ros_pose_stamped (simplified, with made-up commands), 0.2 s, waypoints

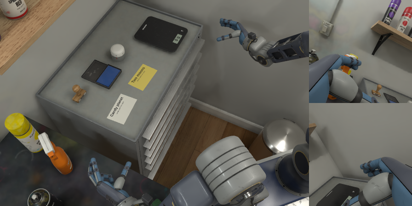R 786 -62 173, 53 82 -22, 85 -53 7, 81, tips 13 -10 103, 18 89 104, 3 90 105, -11 90 102. L 366 491 210, 95 -29 -13, -31 -93 -20, 81, tips 13 11 103, 20 -89 104, 5 -89 105, -9 -34 55. Camera 75 452 974, 50 -16 -85, -31 -95 0
right_pose: {position: {x: 0.7860, y: -0.0621, z: 0.1733}, orientation: {x: -0.673, y: -0.397, z: -0.558, w: 0.278}}
right_gripper: {position: 0.0806}
right_thumb: {thumb_x: 0.0125, thumb_y: -0.0103, thumb_z: 0.1033}
right_index: {index_x: 0.0178, index_y: 0.0890, index_z: 0.1043}
right_middle: {middle_x: 0.0033, middle_y: 0.0896, middle_z: 0.1053}
right_ring: {ring_x: -0.0106, ring_y: 0.0899, ring_z: 0.1022}
left_pose: {position: {x: 0.3657, y: 0.4912, z: 0.2103}, orientation: {x: 0.730, y: -0.186, z: 0.657, w: 0.033}}
left_gripper: {position: 0.0806}
left_thumb: {thumb_x: 0.0126, thumb_y: 0.0106, thumb_z: 0.1032}
left_index: {index_x: 0.0198, index_y: -0.0889, index_z: 0.1043}
left_middle: {middle_x: 0.0053, middle_y: -0.0894, middle_z: 0.1053}
left_ring: {ring_x: -0.0087, ring_y: -0.0339, ring_z: 0.0553}

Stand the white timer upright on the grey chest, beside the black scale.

right_pose: {position: {x: 0.7999, y: -0.0143, z: 0.1626}, orientation: {x: -0.687, y: -0.403, z: -0.540, w: 0.272}}
left_pose: {position: {x: 0.3656, y: 0.4911, z: 0.2104}, orientation: {x: 0.729, y: -0.187, z: 0.658, w: 0.032}}
left_thumb: {thumb_x: 0.0126, thumb_y: 0.0103, thumb_z: 0.1033}
left_index: {index_x: 0.0199, index_y: -0.0889, index_z: 0.1043}
left_middle: {middle_x: 0.0048, middle_y: -0.0895, middle_z: 0.1053}
left_ring: {ring_x: -0.0086, ring_y: -0.0335, ring_z: 0.0557}
